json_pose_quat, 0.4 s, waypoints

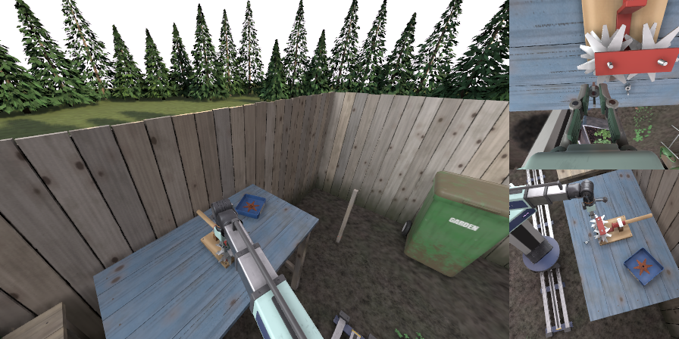R 508 442 152, 0 0 -100, 86 -51 0, 17. Base. Camera 43 192 840, 85 21 -48, 24 -97 0
{"arm": {"position": [0.508, 0.442, 0.152], "rotation": [0.000, 0.868, 0.496, -0.002], "gripper": 0.017}, "base": [0.000, 0.000, 0.000]}

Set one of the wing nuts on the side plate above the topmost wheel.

{"arm": {"position": [0.551, 0.459, 0.150], "rotation": [0.001, 0.871, 0.491, 0.000], "gripper": 0.000}}
